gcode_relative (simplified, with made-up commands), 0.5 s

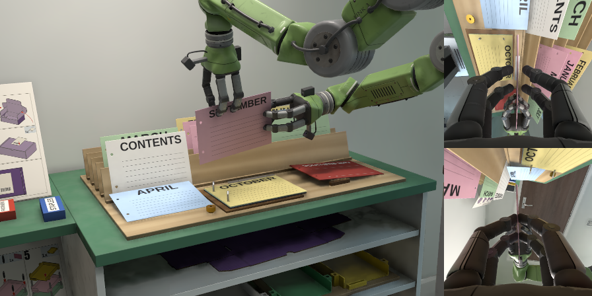R 456 159 990, -1 99 -14, -98 -3 -19, 0, tips 18 -5 145, 18 5 146, -18 6 146, -18 -4 146. L 443 283 1037, 22 -13 -97, 97 3 22, 13, tips 19 14 147, 18 -15 146, -18 -15 146, -18 14 146. Base. Camera -649 799 1257, 88 -41 -25, -43 -90 -3

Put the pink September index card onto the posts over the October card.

T1 G91 G1 X-0.1 Y0.1 Z-0.5 A-0.6 B19.7 C-2.6 S0.0
T2 G91 G1 X-3.8 Y3.8 Z27.0 A-0.2 B-4.9 C0.9 S18.1
T2 M100 (thumb) -0.5 1.2 -0.1
T2 M100 (index) 0.0 -1.1 -0.1
T2 M100 (middle) 0.0 -1.2 -0.1
T2 M100 (ring) 0.0 1.1 0.0
